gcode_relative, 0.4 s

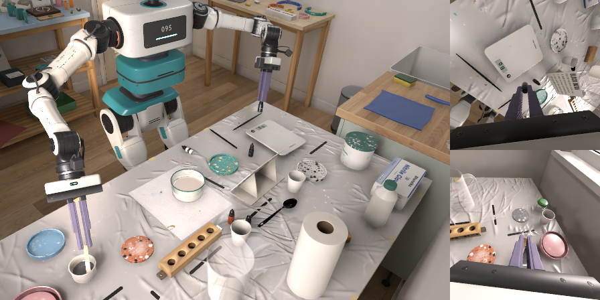R 645 -645 137, 63 -26 -73, -32 -95 6, 9. L 482 226 185, 25 -34 -91, 87 -34 37, 14. Base. Camera 1276 -855 903, -53 60 -60, 70 71 8

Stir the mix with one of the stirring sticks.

T1 G91 G1 X-12.3 Y-19.6 Z0.2 A0.0 B0.0 C0.0 S5.9
T2 G91 G1 X0.0 Y0.0 Z0.0 A0.0 B0.0 C0.0 S9.9
